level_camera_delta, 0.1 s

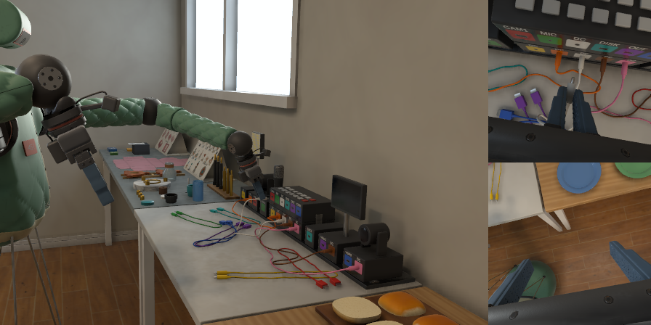R -249 197 836, 39 91 15, 36 0 -93, 110. L 69 410 1686, 38 92 11, 28 0 -96, 11. Base. Camera 549, 0 17 99, 100 -2 0

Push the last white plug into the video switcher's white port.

R501500500 L520514502501488499489 B500500500
